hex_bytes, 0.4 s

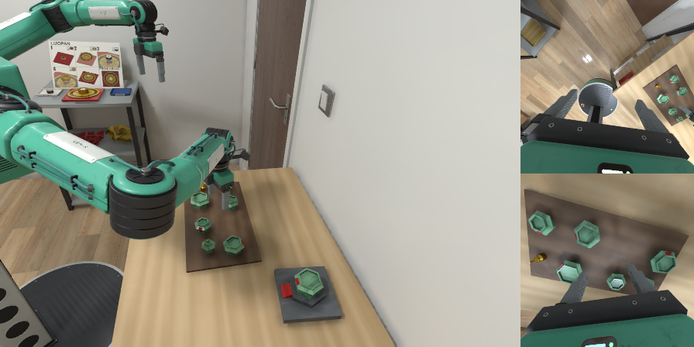R -92 601 716, 0 100 -1, 61 -1 -79, 77. L -386 338 1101, 0 100 0, 79 0 -61, 110. Base. Camera 706, 4 57 82, 100 -7 0

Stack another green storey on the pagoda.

77441C88C8097EF7E74DE8037FC801800800800000800800800
